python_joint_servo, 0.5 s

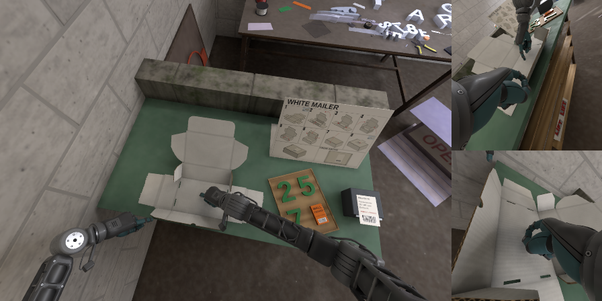R joints 12 20 -62 91 11 -44 15, 362 34 871, -2 -1 -100, 68 74 -2, 0, tips 33 78 95, 29 110 121, 6 40 64, -10 38 59. L joints -38 39 9 109 75 -55 -71, 283 345 935, 1 -1 -100, -51 86 -1, 0, tips 33 -78 95, 29 -110 121, 6 -40 64, -10 -38 59. Torso joints 596. Base. Head -5 66. Camera 219 -5 1737, 41 -4 -91, -9 -100 0
right.servo_j([0.203, 0.350, -1.085, 1.580, 0.200, -0.760, 0.267])
right.gripper.move(0.000)
right.move_thumb(0.033, 0.078, 0.095)
right.move_index(0.029, 0.110, 0.121)
right.move_middle(0.006, 0.040, 0.064)
right.move_ring(-0.010, 0.038, 0.059)
left.servo_j([-0.657, 0.674, 0.164, 1.910, 1.303, -0.965, -1.237])
left.gripper.move(0.000)
left.move_thumb(0.033, -0.078, 0.095)
left.move_index(0.029, -0.110, 0.121)
left.move_middle(0.006, -0.040, 0.064)
left.move_ring(-0.010, -0.038, 0.059)
torso.move(0.596)
base.move(0.000, 0.000, 0.000)
head.move(-0.088, 1.151)

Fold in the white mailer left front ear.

right.servo_j([0.214, 0.331, -1.095, 1.545, 0.202, -0.807, 0.263])
right.move_thumb(0.033, 0.078, 0.094)
right.move_index(0.027, 0.101, 0.124)
right.move_middle(0.006, 0.040, 0.063)
right.move_ring(-0.010, 0.037, 0.059)
left.servo_j([-0.474, 0.655, 0.033, 1.729, 1.287, -0.964, -1.300])
left.move_middle(0.006, -0.040, 0.063)
